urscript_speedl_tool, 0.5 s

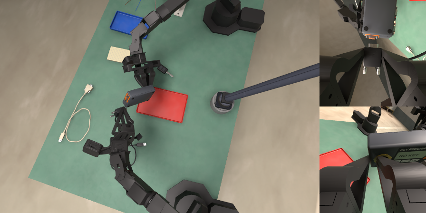R -49 722 247, 19 40 -90, -76 -52 -39, 10. L -129 637 137, -14 25 96, -37 88 -29, 30. Camera 903, 0 97 24, 100 0 0

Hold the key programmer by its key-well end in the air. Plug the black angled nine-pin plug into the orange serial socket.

speedl(in_tool([0.000, 0.000, 0.000, 0.00, 0.00, 0.00]), a=5) # right
rq_move(253) # right
speedl(in_tool([-0.014, -0.009, 0.068, -0.04, 0.00, 0.07]), a=5) # left
rq_move(178) # left
